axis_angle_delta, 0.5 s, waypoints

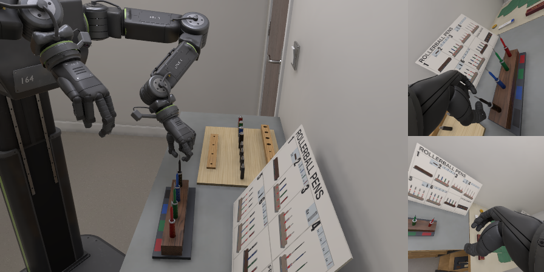R 510 -148 349, 0 0 -100, 100 0 0, 34, tips 13 15 105, 20 61 106, 5 62 105, -9 34 55, -18 32 50. L 475 131 128, 6 0 -100, -99 10 -6, 10, tips 14 -23 91, 15 -54 92, 5 -37 55, -8 -35 48, -19 -34 45. Base. Camera 977 -480 616, -51 73 -46, 81 58 2

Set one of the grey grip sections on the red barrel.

right position: 0.0 0.0 0.0; rotation: 0.17 -0.82 -0.54 0.1; gripper: 2.6; thumb: 0.0 0.5 0.0; index: 0.0 -0.2 0.0; middle: 0.0 -0.4 0.0; ring: 0.0 0.0 0.1; little: 0.0 0.0 0.0
left position: 2.6 4.3 2.0; rotation: 0.03 0.86 -0.50 1.2; gripper: 1.2; thumb: 0.0 0.1 0.0; index: -0.1 -0.2 0.0; middle: 0.0 0.0 0.6; ring: 0.0 0.1 0.8; little: 0.0 0.1 0.5
base: 0.0 0.0 0.0
